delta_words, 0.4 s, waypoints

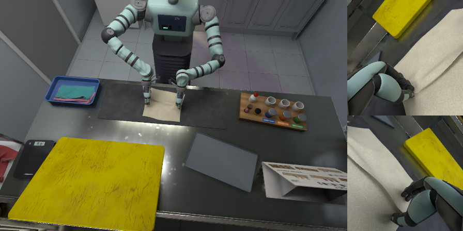R -153 1036 622, 0 100 -5, -9 -5 -99, 37, tips 13 14 104, 18 65 105, 4 64 105. L 44 1035 585, -1 100 0, 9 0 100, 0, tips 11 -31 104, 18 -37 104, 3 -50 105. Base. Camera 1055, 1 90 44, 100 -1 0

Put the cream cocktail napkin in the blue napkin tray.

R right 1 down 3 tipaway 0 close 3t500502500i500498500m500497500 L right 1 down 3 tipaway 0t502497499i499500500m500501500 B500500500
